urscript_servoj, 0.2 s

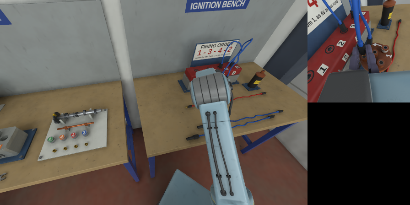R joints -47 53 -32 83 84 -32 -27, 766 237 156, 94 -24 -26, -24 -97 0, 15. Torso joints 487. Base. Camera 4 228 631, 54 36 -76, 56 -83 0
servoj([-0.8167, 0.9289, -0.5615, 1.4532, 1.4683, -0.5632, -0.4674])
rq_move(202)
set_torso([0.487])
set_base([0.000, 0.000, 0.0000])

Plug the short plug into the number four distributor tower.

servoj([-0.8271, 0.9658, -0.5755, 1.4633, 1.3905, -0.6264, -0.3287])
rq_move(255)
set_base([0.000, 0.000, -0.0001])
